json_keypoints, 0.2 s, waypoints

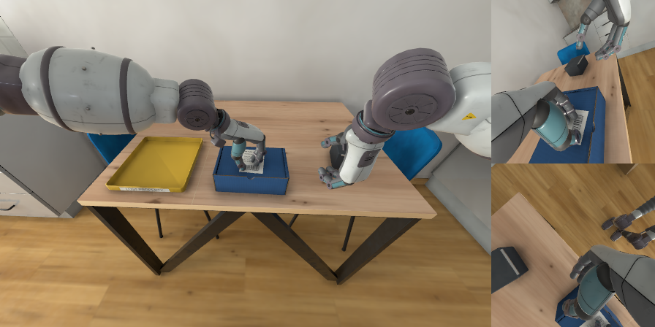R 644 -191 931, 79 22 -57, -55 -15 -82, 50, tips 21 23 153, 30 93 154, 6 93 154. L 686 23 862, 5 -4 -100, -58 82 -6, 23, tips 21 -36 153, 30 -80 155, 6 -81 155. Base. Head 4 42. Camera 258 6 1244, 74 5 -67, 7 -100 0
{"right": {"points": [549.3, -217.6, 999.2, 663.6, -185.7, 959.9, 625.3, -196.6, 902.3], "thumb": [20.8, 22.5, 153.3], "index": [29.8, 92.8, 154.1], "middle": [6.1, 93.0, 154.3]}, "left": {"points": [680.6, 28.2, 982.1, 673.9, 41.0, 861.0, 699.0, 5.6, 863.7], "thumb": [20.7, -36.5, 153.1], "index": [29.7, -80.1, 154.6], "middle": [5.6, -80.6, 154.6]}, "base": [0.0, 0.0, 0.000], "head": [0.068, 0.732]}

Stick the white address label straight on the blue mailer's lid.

{"right": {"points": [550.0, -217.4, 998.9, 664.3, -185.5, 959.5, 625.9, -196.4, 901.8], "thumb": [20.9, 22.3, 153.3], "index": [29.8, 92.9, 154.1], "middle": [6.2, 93.0, 154.2]}, "left": {"points": [683.6, 23.8, 972.3, 673.1, 41.2, 851.9, 698.9, 4.7, 852.7], "thumb": [21.1, -35.3, 153.6], "index": [29.8, -79.9, 154.8], "middle": [5.6, -80.3, 154.5]}, "base": [0.0, 0.2, 0.000]}
